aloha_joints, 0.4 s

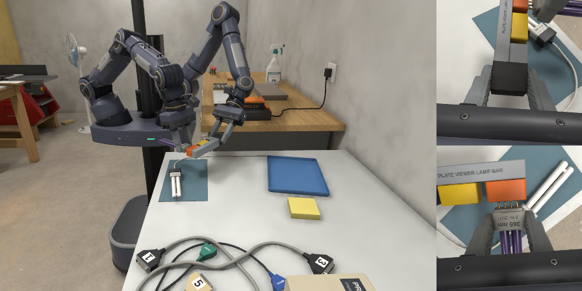R joints -60 73 -32 50 22 66 161, 479 255 121, 9 16 -98, 83 -56 -2, 36. L joints 75 12 31 119 47 38 59, 404 363 120, 61 -41 -67, -56 -83 0, 39. Torso joints 474. Camera 1281 384 479, -91 -2 -40, -2 100 1
[1.307, 0.216, 0.547, 2.082, 0.813, 0.668, 1.026, 0.36, -1.050, 1.269, -0.567, 0.879, 0.380, 1.159, 2.818, 0.33, 0.474]

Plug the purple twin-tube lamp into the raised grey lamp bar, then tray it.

[1.309, 0.216, 0.548, 2.082, 0.816, 0.669, 1.023, 0.00, -1.045, 1.282, -0.568, 0.853, 0.379, 1.169, 2.824, 0.24, 0.474]
